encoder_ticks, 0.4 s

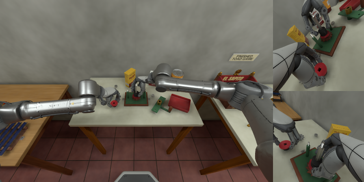R joints 61 46 -70 111 59 -46 54, 612 1 833, -22 30 -93, 82 58 0, 41, tips 14 22 134, 26 79 136, 7 80 135, -11 43 72. L joints 47 60 -68 129 36 -59 52, 552 144 799, 0 1 -100, -82 58 0, 39, tips 14 -23 134, 26 -77 136, 7 -79 135, -12 -46 60. Torso joints 641. Base. Head 0 46. Camera 136 1 1341, 69 0 -72, 0 -100 0
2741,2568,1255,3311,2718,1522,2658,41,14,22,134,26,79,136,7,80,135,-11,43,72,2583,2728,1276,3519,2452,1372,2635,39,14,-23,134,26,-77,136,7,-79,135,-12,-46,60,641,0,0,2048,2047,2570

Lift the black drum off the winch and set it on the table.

2738,2567,1254,3312,2709,1523,2659,31,15,28,134,26,73,136,7,75,135,-10,43,71,2574,2725,1275,3516,2437,1377,2635,24,16,-45,128,24,-66,133,7,-68,132,-11,-46,60,641,0,0,2048,2048,2570
